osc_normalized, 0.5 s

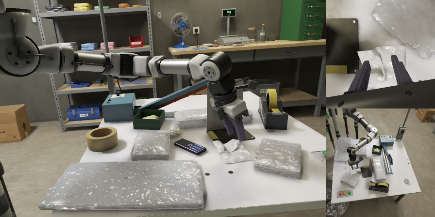R 727 -345 63, 30 -10 -95, -30 -96 1, 42. Camera 161 -727 375, 58 75 -32, 78 -62 -6

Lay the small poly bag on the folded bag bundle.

[-0.014, 0.032, -0.030, 0.002, -0.003, 0.053, 0.24]
